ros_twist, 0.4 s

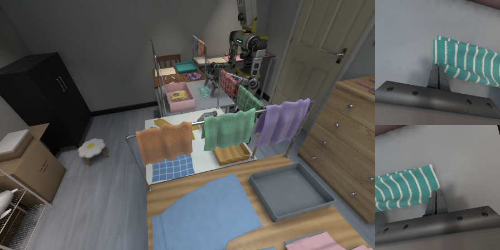R 391 -115 819, 42 0 -91, -1 -100 0, 2. L 392 108 818, 43 0 -91, -1 -100 0, 2. Base. Camera 883 1452 1583, -12 -76 -64, -98 21 -6

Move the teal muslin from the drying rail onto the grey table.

right_twist: {linear: {x: -0.002, y: 0.000, z: -0.002}, angular: {x: -0.01, y: 0.02, z: 0.00}}
right_gripper: {position: 0.003}
left_twist: {linear: {x: -0.001, y: 0.000, z: -0.001}, angular: {x: -0.01, y: 0.02, z: 0.00}}
left_gripper: {position: 0.003}
cmd_vel: {linear: {x: 0.000, y: 0.000}, angular: {z: 0.000}}
